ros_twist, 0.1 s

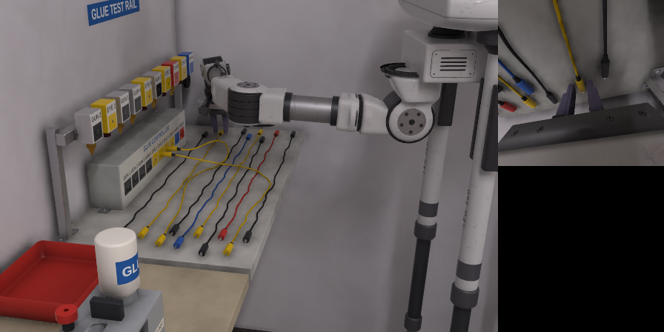R 685 -484 23, -5 -38 -92, 98 -18 2, 21. Base. Camera 588 1285 573, 1 -93 -36, -100 0 -1

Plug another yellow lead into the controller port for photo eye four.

twist: {linear: {x: -0.001, y: -0.002, z: -0.020}, angular: {x: 0.00, y: 0.01, z: -0.09}}
gripper: {position: 0.000}
cmd_vel: {linear: {x: 0.000, y: 0.000}, angular: {z: 0.00}}
